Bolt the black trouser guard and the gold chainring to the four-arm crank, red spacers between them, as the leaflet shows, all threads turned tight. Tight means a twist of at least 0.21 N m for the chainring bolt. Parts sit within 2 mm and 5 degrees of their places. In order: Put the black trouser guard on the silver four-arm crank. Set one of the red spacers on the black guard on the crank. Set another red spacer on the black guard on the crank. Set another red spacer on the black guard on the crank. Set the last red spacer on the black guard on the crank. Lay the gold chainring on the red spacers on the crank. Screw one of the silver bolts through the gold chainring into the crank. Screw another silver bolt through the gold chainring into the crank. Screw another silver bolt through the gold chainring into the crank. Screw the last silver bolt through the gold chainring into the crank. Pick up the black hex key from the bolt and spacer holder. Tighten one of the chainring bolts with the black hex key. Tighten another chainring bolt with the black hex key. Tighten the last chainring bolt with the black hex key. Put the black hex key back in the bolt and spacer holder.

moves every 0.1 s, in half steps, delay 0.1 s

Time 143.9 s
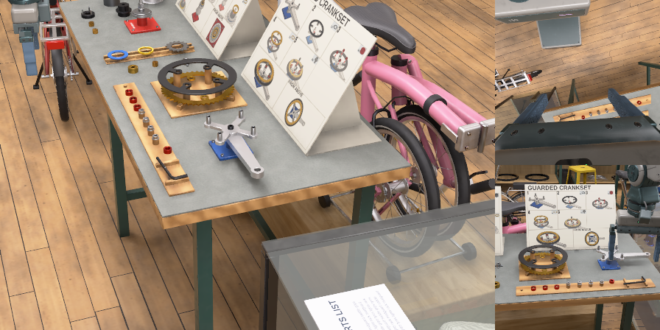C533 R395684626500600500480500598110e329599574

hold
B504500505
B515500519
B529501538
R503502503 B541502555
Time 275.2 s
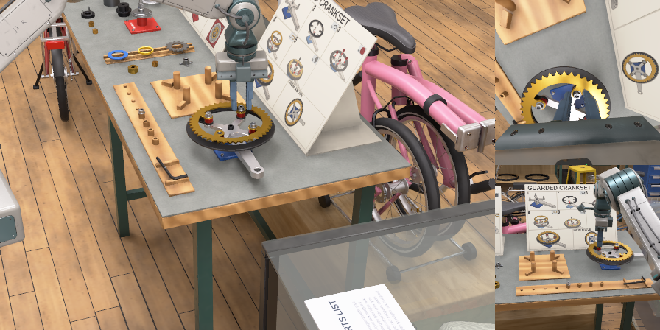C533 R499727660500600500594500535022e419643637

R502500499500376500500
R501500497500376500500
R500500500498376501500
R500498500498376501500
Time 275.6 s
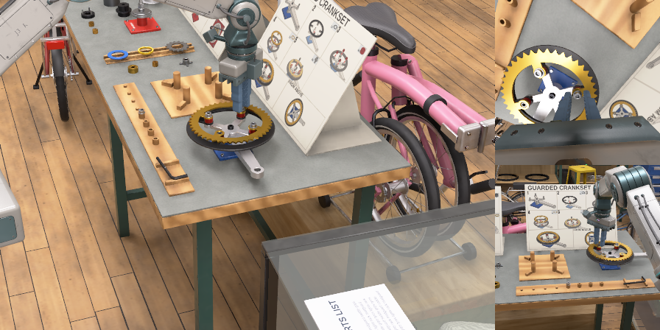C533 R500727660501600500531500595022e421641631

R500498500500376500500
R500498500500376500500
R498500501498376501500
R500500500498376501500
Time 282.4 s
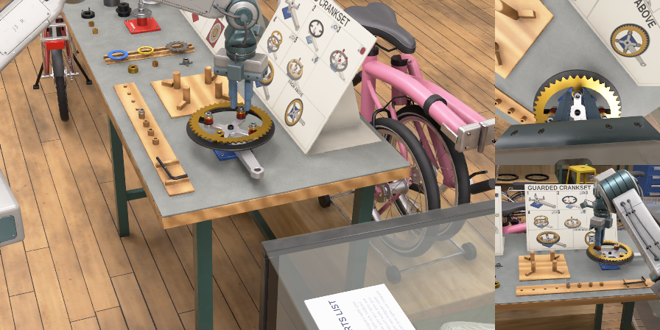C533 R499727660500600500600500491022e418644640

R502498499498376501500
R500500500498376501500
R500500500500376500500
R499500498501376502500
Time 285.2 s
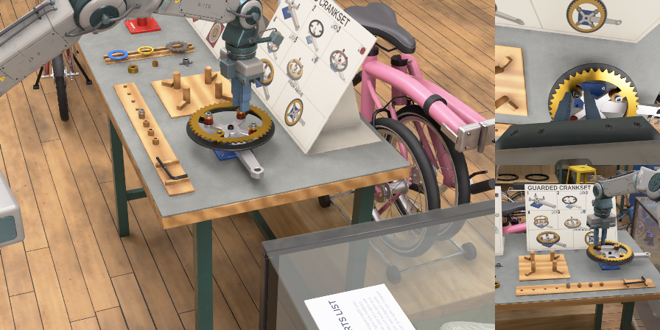C533 R500726660500600500555500416022e434643607

R500500500
hold
R500500500500508500500
R500500500500550500500
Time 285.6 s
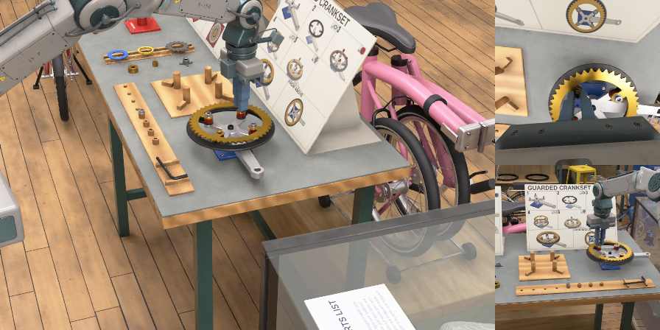C533 R500726660500600500553500415011e434643608

R500500500500596500500
R500500500500618500500
R500500500500622500500
R500500500500624500500
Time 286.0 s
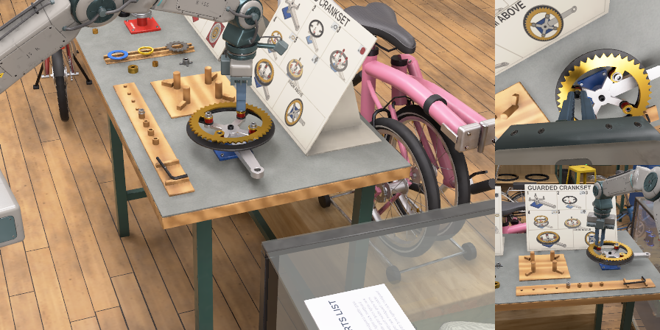C533 R500726660500600500479500402011e431641612

R500500500500626500500
R500500500500624500500
R499500498500624500500
R499500498500624500500
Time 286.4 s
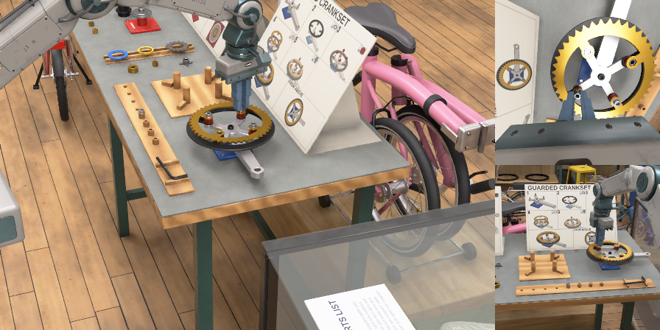C533 R500727660500600501411500455011e428640617

R499500498500624500500
R499500498498624501500
R499500498498626501500
R499500498500626500500
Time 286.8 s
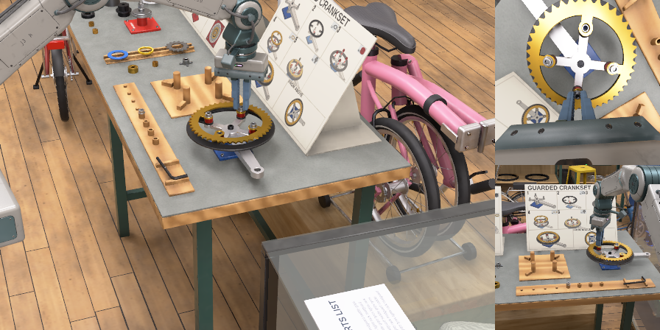C533 R500727660500600500409500542011e425640622

R499500498500624500500
R499500498500624500500
R499500498500624500500
R500500500500624500500e486506534
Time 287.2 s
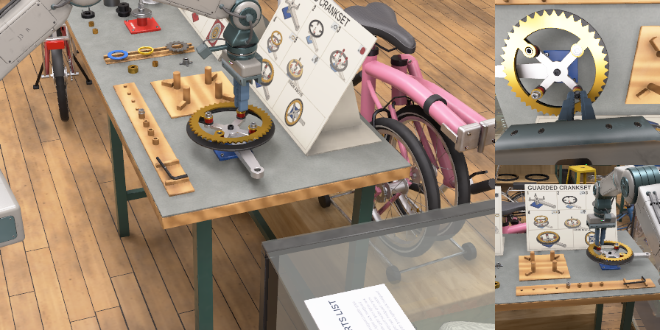C533 R500727660500600500477500597011e423640628

R500500500500624500500
R500500500500624500500
R500500500500624500500
R500500500500624500500
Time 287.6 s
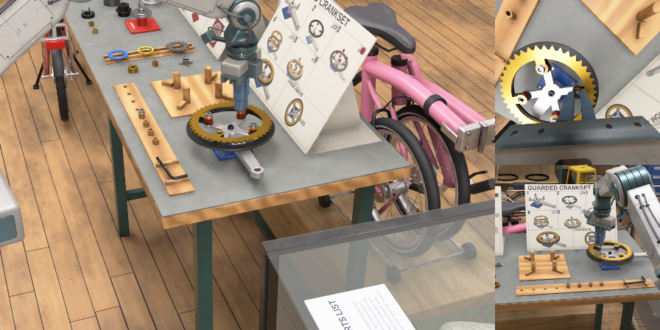C533 R500727660500600500552500585011e421641633

R500500500500624500500
R500500500502624499500
R500500500501624497500
R500500500499624498500
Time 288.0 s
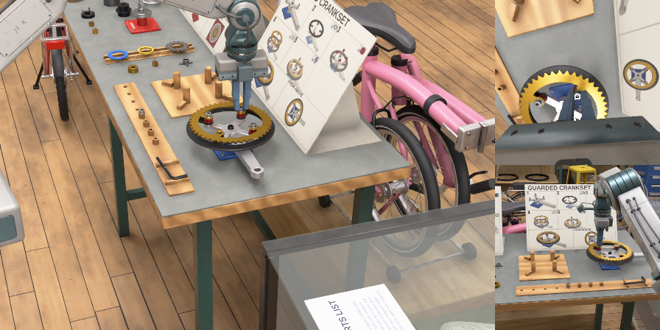C533 R499727660500600501600500501011e418644639

R500500500500624500500
R500500500500624500500
R500500500502616499500e489518526
R500500500500576500500
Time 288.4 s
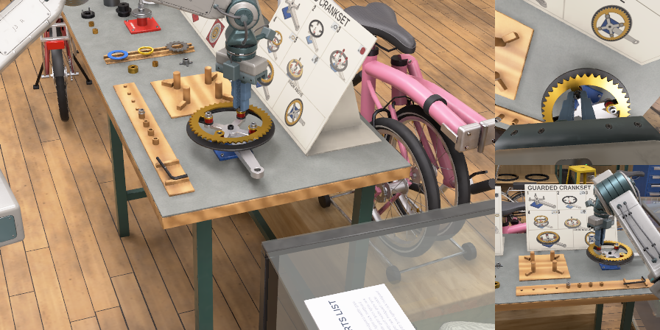C533 R499727660500600500565501424011e416647644

hold
hold
R500500500499500498500
hold
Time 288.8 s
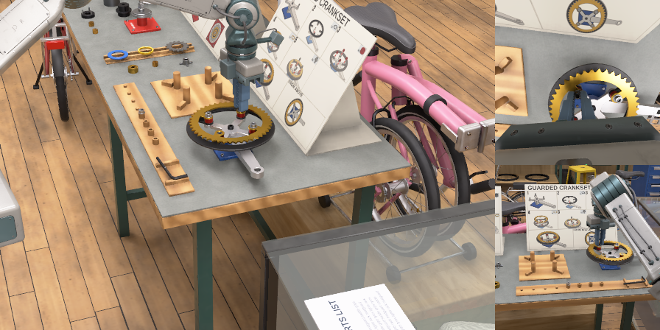C533 R499727660500600500555500416011e416648645

R500500500500500500500
hold
hold
R500500500500500500511
hold
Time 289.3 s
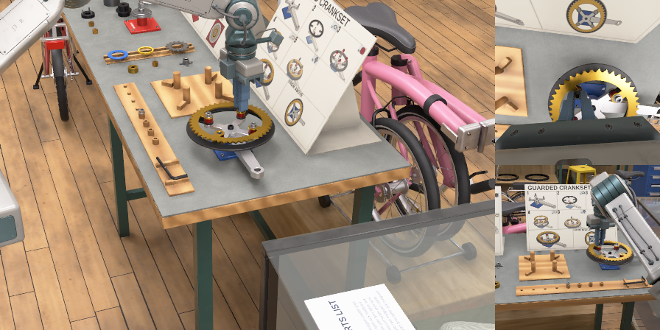C533 R499727660500600500554500416011e416648645

hold
hold
R500500500500492500500
R500500500500450500500
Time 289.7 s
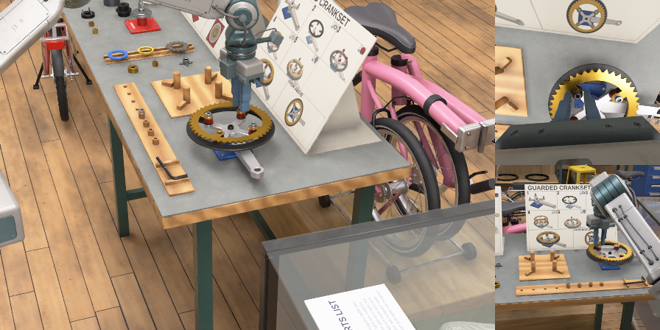C533 R499727660500600500555500416022e416648645

R500498500500404500500
R499498498500380500500
R499498498500376500500
R500500500498376501500
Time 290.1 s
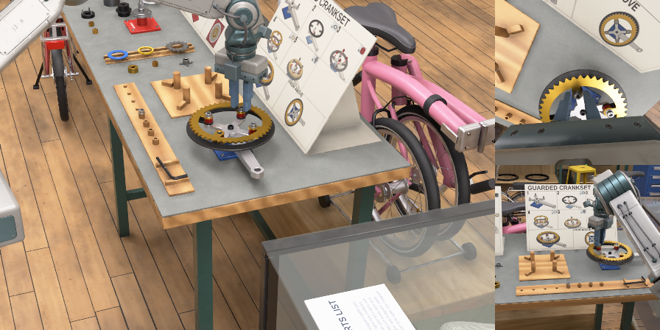C533 R499727660500600500595500469022e417644641

R502500499498376501500
R500500500500376500500
R500500500500376500500
R500498500500376500500
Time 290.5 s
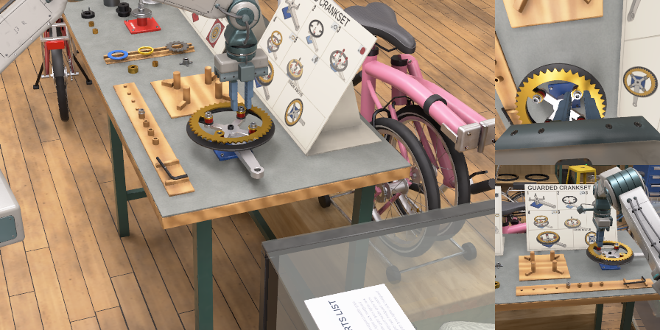C533 R499727660500600500584499555022e419642635

R500500500498376501500
R500500500498376501500
R500500500498376501500e511496478
R500500500501376502500
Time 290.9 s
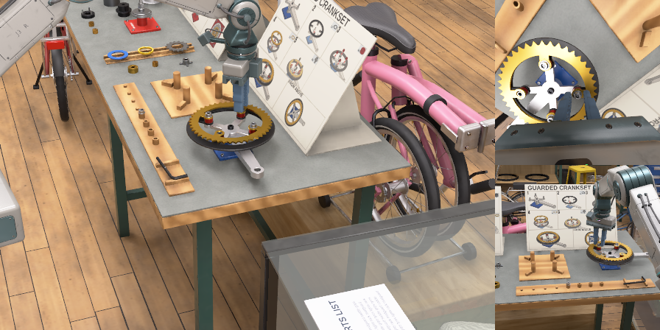C533 R499727660500600500509500600022e422640630

R500500500501376502500
R500500500500376500500
R500500500500376500500
R500500500500376500500
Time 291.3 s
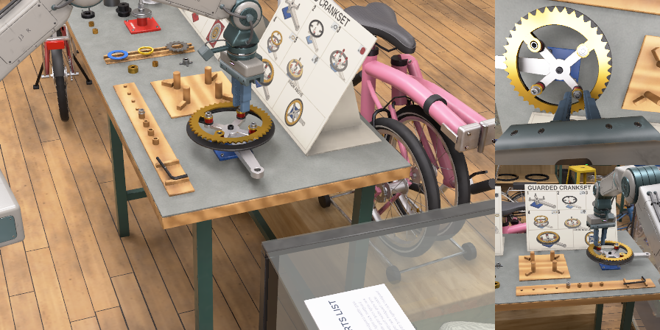C533 R499727660500600500428500569022e425640624

R499500498500376500500
R499500498500376500500
R500500500500376500500
R500500500500376500500
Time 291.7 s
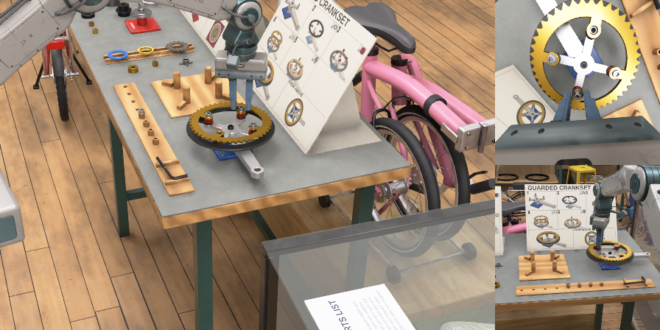C533 R499727660500600501401500487022e428640618

R500500500500374500500
R498500501499374498500
R500500500500376500500
R500500500500376500500
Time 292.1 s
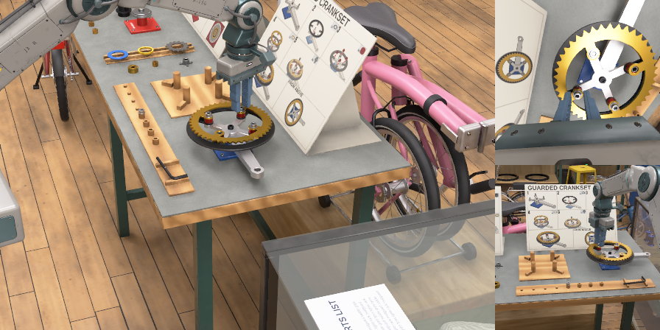C533 R499727660500600500449500414022e431641613

R502500499500376500500e511506480
R500500500500376500500
R498500501500384500500
R500500500500426500500
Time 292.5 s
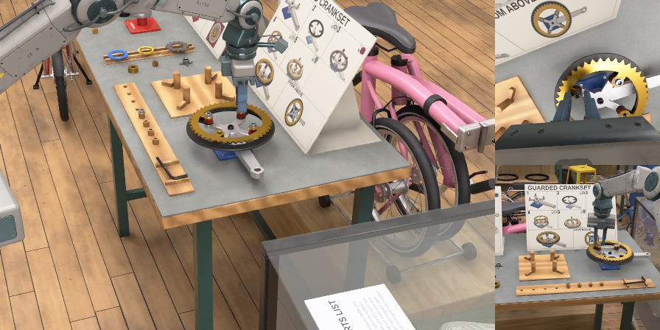C533 R499727661500600500534500406022e433643608

R500500500500472500500
hold
R500500500500500500500
hold
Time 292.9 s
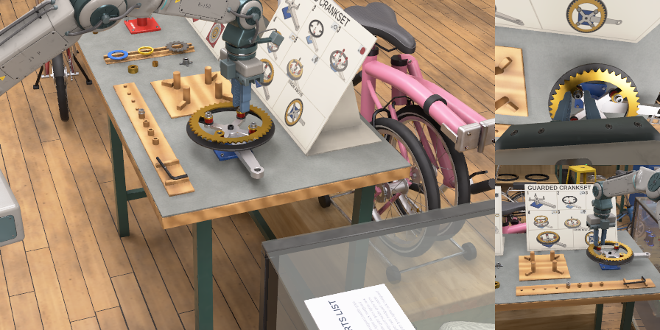C533 R500727660500600500555500416022e434643608

R500498500500500500478
hold
hold
hold
R500500500500508500500
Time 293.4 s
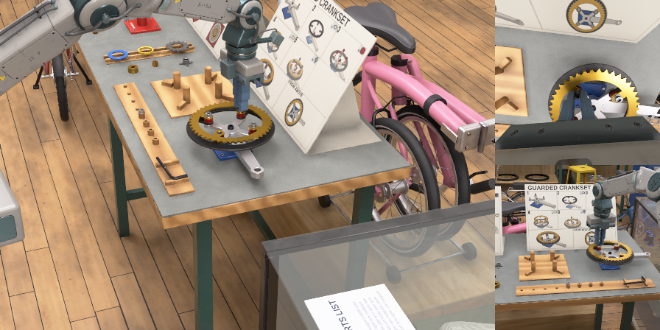C533 R500727660500600500555500416011e434643608

R500500500500546500500
R500500500500590500500
R500500500500612500500
R500500500500616500500
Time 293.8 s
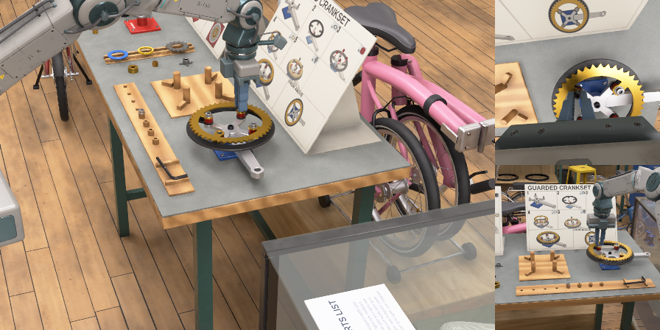C533 R500727660500600500515500401011e432642611

R500500500500616500500
R500500500500616500500
R500500500500616500500
R500500500499616498500
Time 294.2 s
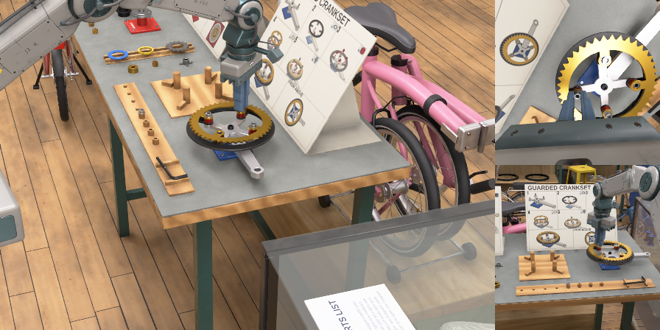C533 R500727660500600501437500423011e429640615

R500500500500616500500
R500500500500616500500
R500500500500616500500
R500500500500616500500
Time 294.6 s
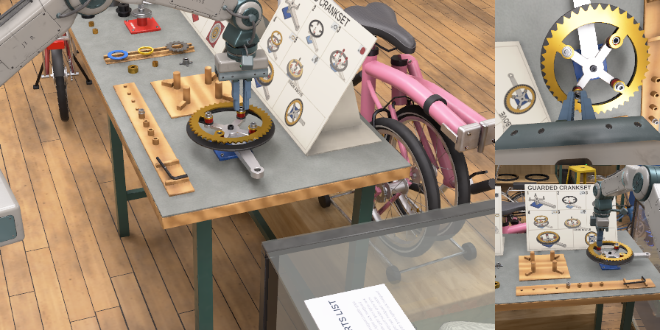C533 R500727660500600501400500495011e427639620

R499500498500616500500
R499500498500616500500
R499500498500616500500
R499500498500616500500
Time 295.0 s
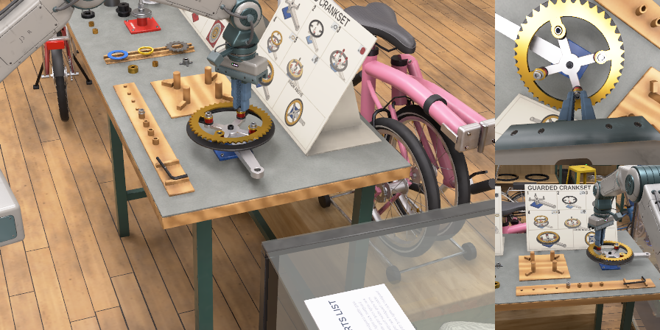C533 R500727660500600500430500571011e424639625

R500500500500616500500
R500500500500616500500
R500500500500616500500
R500500500500616500500e484510530
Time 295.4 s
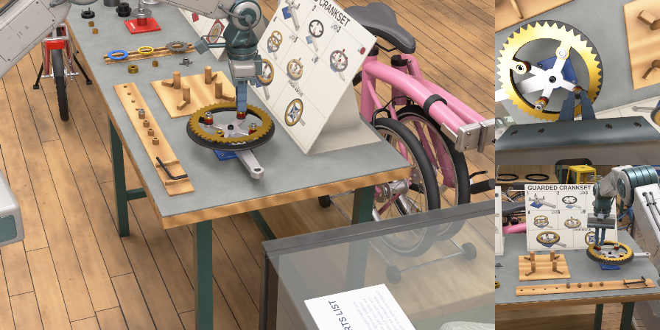C533 R500727660500600500506500600011e422640631

R500500500500616500500
R500500500500616500500
R500500500502616499500
R500500500502618499500
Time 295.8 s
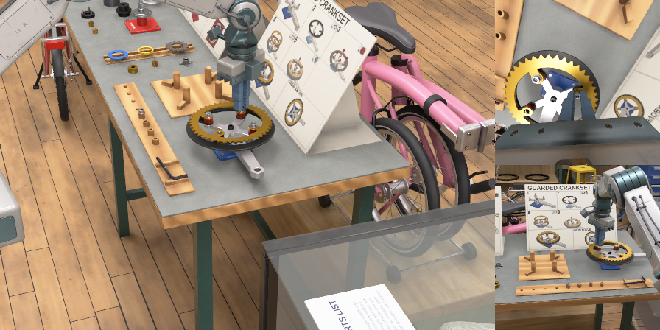C533 R499727660500600500578500562011e419643636

R500500500500618500500
R500500500500616500500
R500500500500616500500
R500500500499608498500
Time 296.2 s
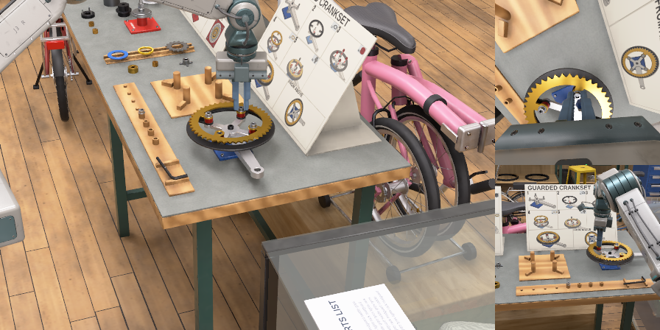C533 R499727660500600500599500483011e417645641

R500500500499570498500
hold
hold
hold
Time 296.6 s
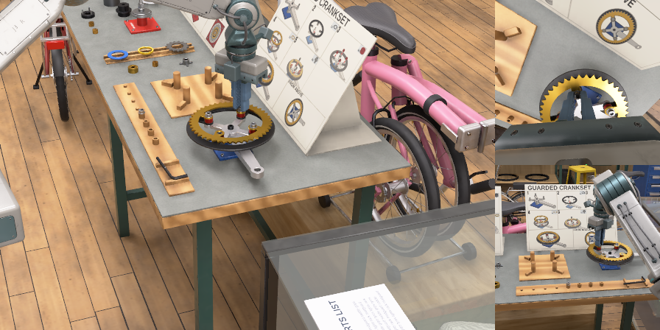C533 R499727660500600500583500445011e416646643

R500500500500500500517
hold
hold
hold
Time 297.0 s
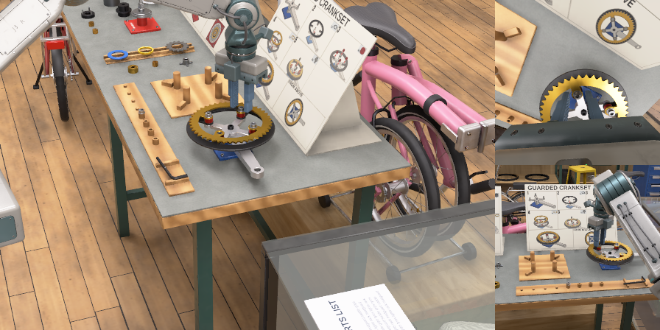C533 R499727660500600500583500445028e416646643

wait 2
R492488501
R481476506500496500500
R456474514500472500500
R433480521500442500500
R418488527500416500500
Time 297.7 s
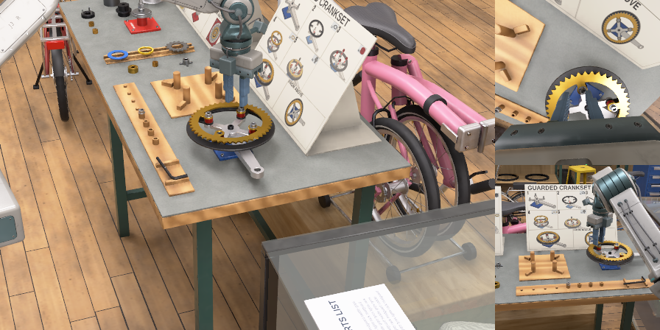C533 R493724662500600500590500456028e410638643

R414494528498400501500e443446493
R414500528498392501500e450450488
R415500530498388501500e454452482
R414498528500388500500
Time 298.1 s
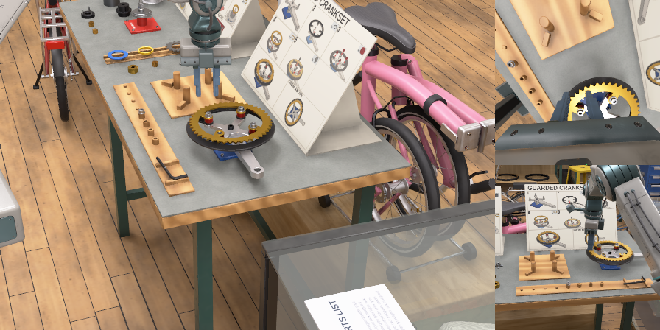C533 R475723668500600500596500527028e398627640

R414500528501388502500
R414500528499390503500
R416502528498390501500
R417508529500392500500
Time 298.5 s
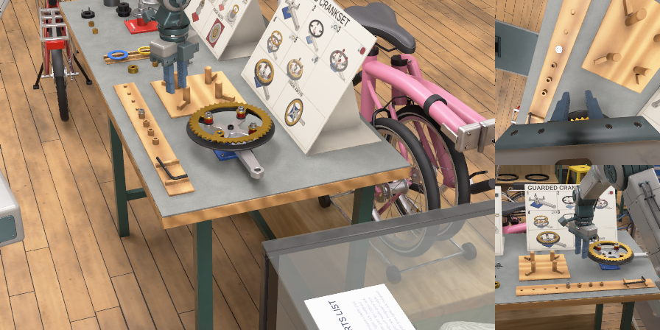C533 R457722674500600500547500588028e391619634

R421514528500396500500
R437522521498412501500
R454532514498432501500
R475544508501456502500
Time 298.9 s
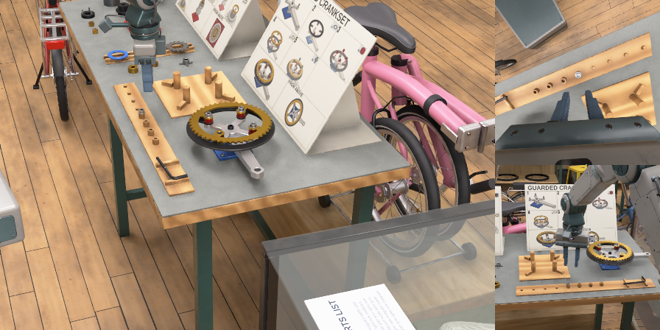C533 R442726679501600500480500598028e389617632

R488548503501474502500
R498538501
R500524500500498500500
R500510500
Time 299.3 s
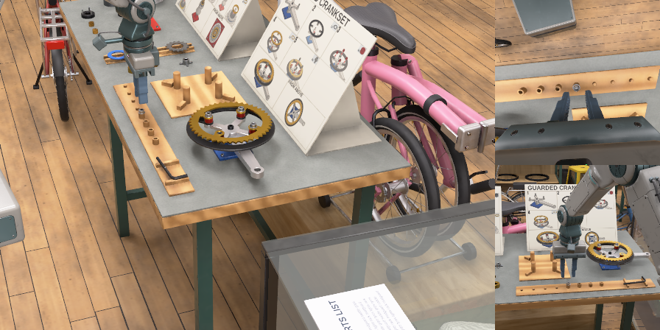C533 R440734680500600500463500593028e391619634

hold
R500500500500500500500
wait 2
R498510496
R498522494
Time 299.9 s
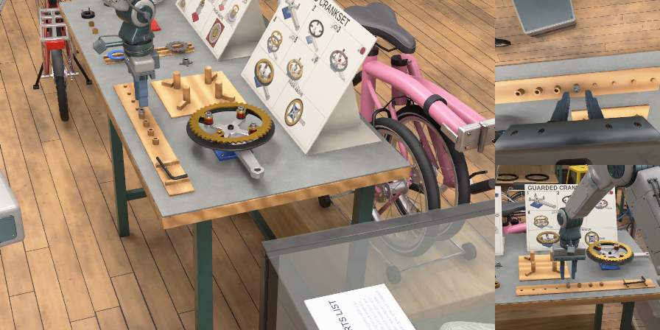C533 R440735680500600500463500593028e392620634

R498530494
R501526497
R500516500
R500504500
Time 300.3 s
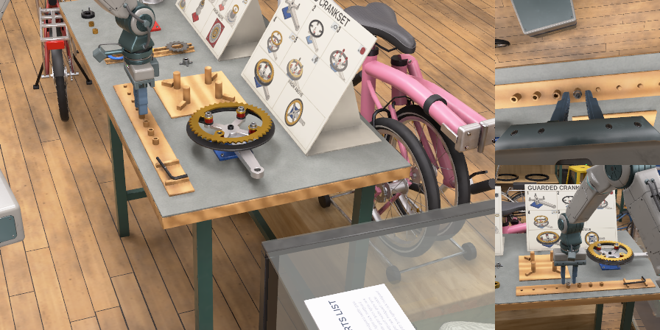C533 R440741679500600500463500593028e393622636

hold
hold
R500500500500500500472
hold
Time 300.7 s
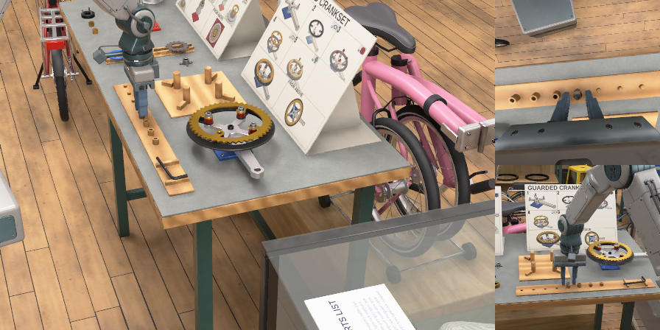C533 R440741679500600500463500593025e393621636

hold
hold
hold
hold
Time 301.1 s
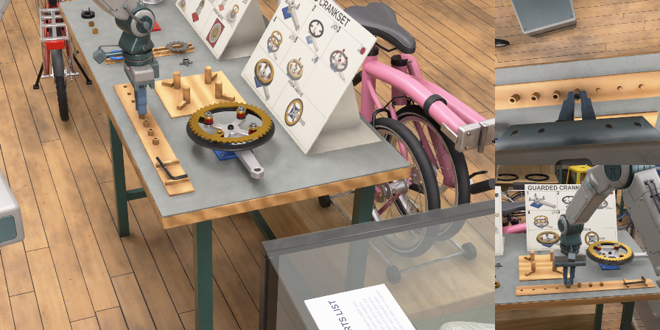C533 R440741679500600500463500593011e393621636

R500486500
R500468500500496500500
R500442500500482500500
R502428499500464500500
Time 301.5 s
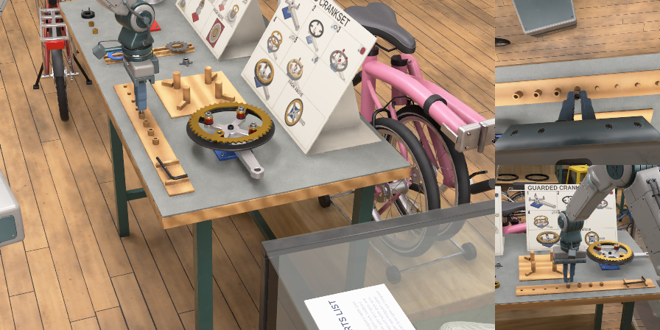C533 R440735679500600500459500591011e391619633

R506430498500446500500
R510444492500434500500
R520458479498424501500
R534466467500416500500
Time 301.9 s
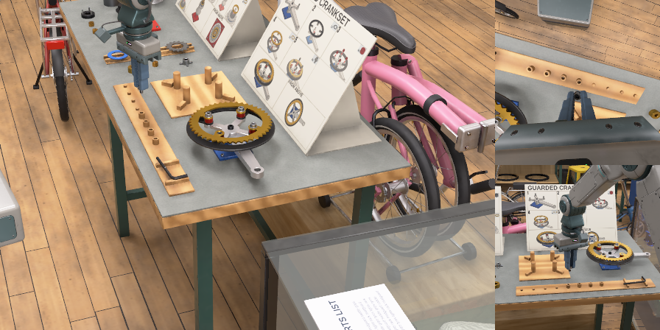C533 R442722677500600500423500563011e391614625

R549476456500404500500
R557486449500396500500
R560494445500392500500
R560496445500390500500e534506467
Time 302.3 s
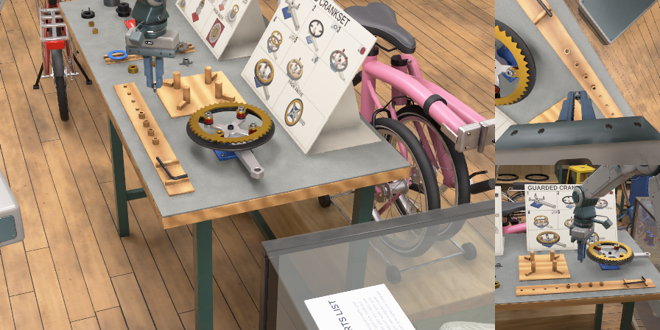C533 R453719667500600500400500496011e398614617

R559498444499390498500
R560500445499390498500
R562500445499390498500
R559500444500390500500
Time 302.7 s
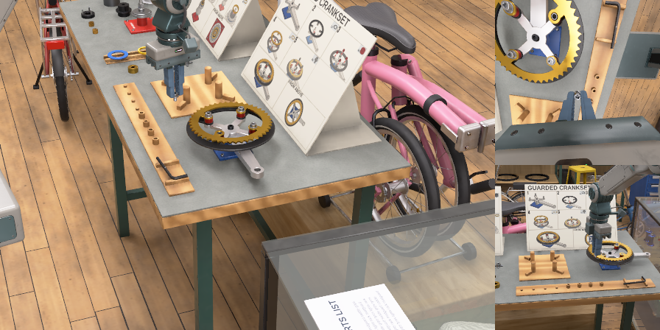C533 R466718656500600500433500426011e406616609

R559498444500390500500
R560498445500390500500
R562500445500390500500
R560502445500396500500
